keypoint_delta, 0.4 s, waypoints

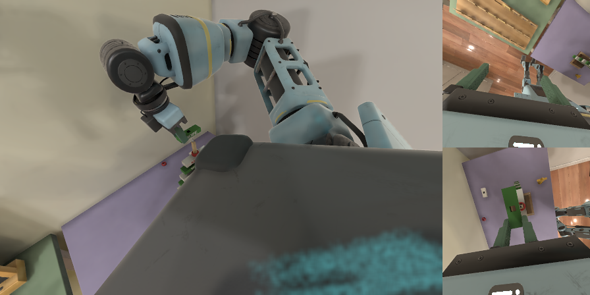R -119 279 327, 20 95 23, 74 0 -67, 24. L -419 13 -253, 0 100 0, 46 0 89, 110. Base. Head -63 45. Camera 622, 0 71 71, 100 0 0

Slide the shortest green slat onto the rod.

R507499494510500491492500507 L500500500 B500500500
